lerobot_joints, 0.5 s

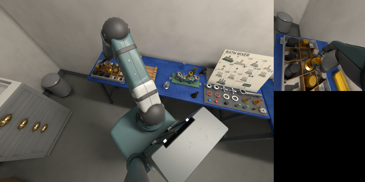R joints 8 48 99 -4 0, 669 -68 121, -1 0 -100, 99 -13 -1, 24, tips 15 26 124, 21 65 125, 4 64 125. Torso joints 703. Base. Head -38 62. Camera -9 134 856, 37 -29 -88, -62 -79 0
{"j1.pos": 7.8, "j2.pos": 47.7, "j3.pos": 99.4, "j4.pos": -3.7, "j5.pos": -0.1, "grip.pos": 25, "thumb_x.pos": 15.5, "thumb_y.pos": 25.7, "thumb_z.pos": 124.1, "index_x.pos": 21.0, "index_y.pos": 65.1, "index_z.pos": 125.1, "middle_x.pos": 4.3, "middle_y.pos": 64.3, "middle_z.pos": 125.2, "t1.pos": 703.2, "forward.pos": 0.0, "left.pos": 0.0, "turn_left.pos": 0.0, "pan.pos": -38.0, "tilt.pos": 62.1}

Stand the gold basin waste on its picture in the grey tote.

{"j1.pos": 7.5, "j2.pos": 48.4, "j3.pos": 99.2, "j4.pos": -4.5, "j5.pos": -0.4, "grip.pos": 10, "thumb_x.pos": 16.4, "thumb_y.pos": 40.7, "thumb_z.pos": 120.1, "index_x.pos": 20.4, "index_y.pos": 55.5, "index_z.pos": 122.2, "middle_x.pos": 4.7, "middle_y.pos": 58.7, "middle_z.pos": 123.0, "t1.pos": 703.2, "forward.pos": 0.0, "left.pos": 0.0, "turn_left.pos": 0.0, "pan.pos": -38.1, "tilt.pos": 62.1}
